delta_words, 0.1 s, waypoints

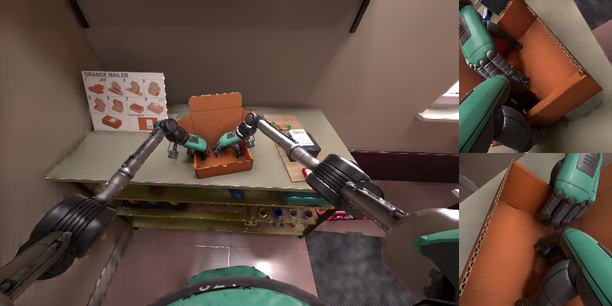R -5 533 484, -1 100 2, -100 -1 7, 82, tips 15 -1 124, 21 95 126, 4 95 125, -12 96 122, -27 96 107. L -139 525 462, -15 98 14, -97 -11 -23, 24, tips 14 -29 124, 21 -68 125, 4 -67 125, -13 -65 122, -28 -65 109. Base. Head -7 44. Camera 549, 1 73 69, 100 -1 0

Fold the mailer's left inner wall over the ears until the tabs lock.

R right 5 down 18 near 1 tipnear 1 open 1t500500500i500500500m500501501r500500500l500501499 L left 1 down 2 away 2 tipaway 0 close 16t504465484i499518495m501510497r501505499l500500500 B500500500 E502499
